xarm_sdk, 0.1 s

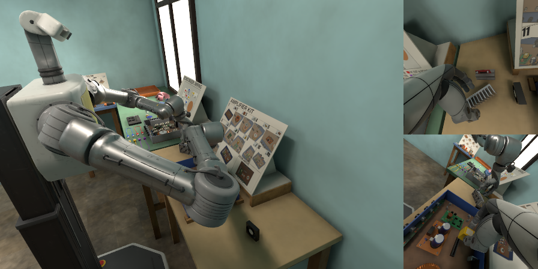R 496 -48 118, -1 3 -100, 7 100 3, 7, tips 16 33 134, 17 64 135, 7 48 68, -11 47 60. L 532 264 85, -25 -18 -95, -78 -55 31, 50, tips 13 -17 134, 26 -84 135, 7 -84 135, -11 -44 71. Base. Camera 214 -849 684, 31 84 -44, 92 -38 -8
right.set_servo_cartesian([496.5, -47.7, 118.0, 178.5, -0.4, 176.1])
right.set_gripper_position(55)
right.move_thumb(15.7, 33.1, 133.9)
right.move_index(17.0, 63.7, 134.9)
right.move_middle(7.1, 48.4, 68.1)
right.move_ring(-10.8, 46.7, 60.2)
left.set_servo_cartesian([532.5, 263.5, 85.0, 162.0, -0.2, -54.7])
left.set_gripper_position(411)
left.move_thumb(13.2, -17.5, 133.8)
left.move_index(25.6, -83.6, 135.4)
left.move_middle(7.0, -84.1, 134.9)
left.move_ring(-10.9, -43.8, 70.9)
base.move(0.0, 0.0, 0.0)

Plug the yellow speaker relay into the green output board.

right.set_servo_cartesian([483.4, -0.5, 112.5, 178.3, -0.2, 178.6])
right.set_gripper_position(0)
right.move_thumb(18.9, 63.1, 121.6)
right.move_index(22.9, 35.3, 121.3)
right.move_middle(7.0, 47.9, 68.4)
right.move_ring(-10.8, 46.1, 60.3)
left.set_servo_cartesian([532.3, 263.7, 85.0, 162.0, -0.2, -54.7])
left.set_gripper_position(415)
left.move_thumb(12.7, -17.0, 133.7)
left.move_ring(-10.9, -43.9, 70.6)
